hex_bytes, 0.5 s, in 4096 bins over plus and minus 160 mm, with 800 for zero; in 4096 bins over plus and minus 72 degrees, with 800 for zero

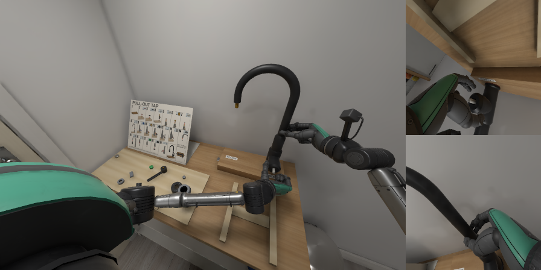R 293 306 418, -68 40 61, 66 -1 75, 19, tips 23 31 123, 23 66 126, 6 64 125, -10 43 56, -22 42 51. L 254 443 350, 40 0 92, -65 -71 28, 64, tips 15 -8 124, 24 -86 126, 6 -87 126, -10 -41 65, -22 -40 58. Base. Head 32 31. Camera 1340, -3 59 81, 100 5 0

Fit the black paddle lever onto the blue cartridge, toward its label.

800800800800800800F55800800800800800800800800800800800800800800800B5EA21613778A1F651554800800800800800800800800800800800800802807811800800800800800
